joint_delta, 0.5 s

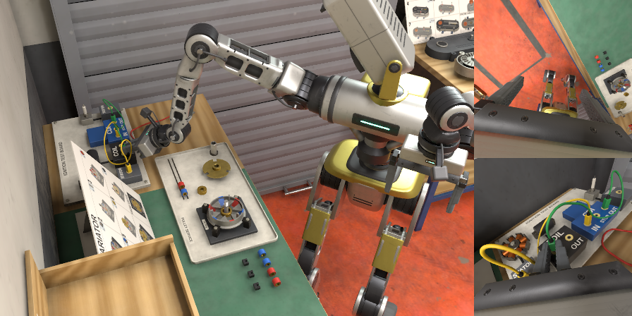R joints -35 126 -45 107 15 -50 -8, 248 -711 78, 21 -85 -49, -97 -23 -1, 12. L joints 147 35 -114 96 -45 98 -125, 373 153 387, 0 0 -100, 0 -100 0, 110. Torso joints 378. Base. Camera 1165 158 1096, -67 -35 -66, -46 89 0

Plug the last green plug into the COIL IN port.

R467458537471496487485488 L499493501494501501501500 B500500500
